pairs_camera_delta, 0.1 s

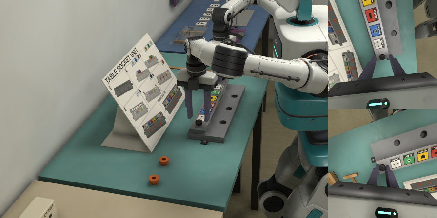R 234 -130 2022, 7 87 50, -69 40 -60, 23. L 120 23 1721, 7 87 49, 91 15 -38, 51. Base. Camera 965, -7 -87 -49

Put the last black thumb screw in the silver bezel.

R: position x=+0 y=+2 z=+1 rotation rx=+0.6 ry=+7.8 rz=+4.4 grip=+11 | L: position x=+0 y=+0 z=+0 | base forward=+0 left=+0 turn_left=+0.0
